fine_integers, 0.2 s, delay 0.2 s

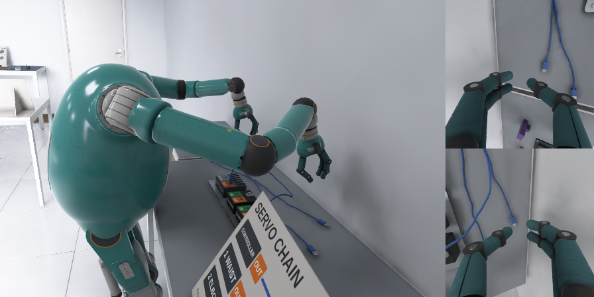R 587 -231 166, 34 1 -94, 94 6 34, 23, tips 0 -21 146, 12 19 146, -12 19 147. L 537 245 158, 32 3 -95, -95 -1 -33, 23, tips 0 21 146, 12 -19 147, -12 -19 146. Base. Camera 6 -1033 582, 29 89 -34, 96 -29 5
58744,-23117,16589,19746,20911,3494,2294,0,-2078,14586,1151,1908,14623,-1152,1945,14700,53734,24503,15815,-20511,20138,-3163,2266,0,2051,14577,1152,-1905,14671,-1151,-1945,14643,0,0,0

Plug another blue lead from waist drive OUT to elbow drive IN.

60177,-24871,10561,19157,22468,2356,2326,0,-2145,14586,1151,1994,14664,-1151,1970,14652,45837,28340,10178,-21588,20279,-2032,2291,0,2123,14605,1152,-1955,14656,-1151,-1913,14638,-7,-4,-1
